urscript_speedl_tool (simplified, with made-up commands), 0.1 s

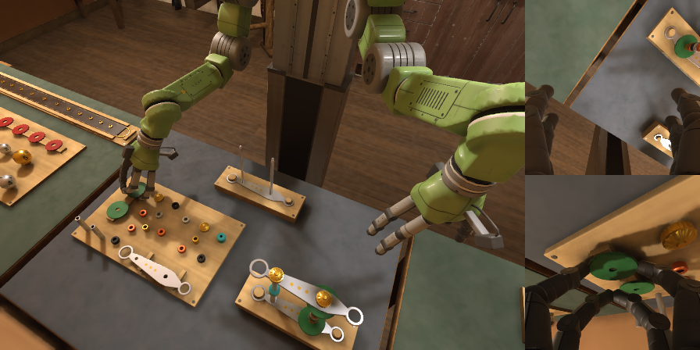R -352 644 482, -47 82 -33, 56 -1 -83, 50, tips 18 -31 147, 18 34 147, -18 6 146, -18 -5 146. L 278 459 248, 0 100 0, -99 0 -16, 126, tips 18 74 147, 18 -74 147, -18 -74 147, -18 74 147. Base. Camera 1540, 1 77 64, 100 -1 0

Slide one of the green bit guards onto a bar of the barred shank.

right: speedl(in_tool([-0.033, 0.002, -0.066, 0.00, 0.00, 0.00]), a=5)
right: rq_move(184)
right: set_thumb([0.000, 0.000, 0.000])
right: set_index([0.000, 0.000, 0.000])
right: set_middle([0.000, 0.000, 0.000])
right: set_ring([0.000, 0.000, 0.000])
left: speedl(in_tool([0.000, 0.000, 0.000, 0.00, 0.00, 0.00]), a=5)
left: rq_move(0)
left: set_thumb([0.000, 0.000, 0.000])
left: set_index([0.000, 0.000, 0.000])
left: set_middle([0.000, 0.000, 0.000])
left: set_ring([0.000, 0.000, 0.000])
set_base([0.000, 0.000, 0.00])
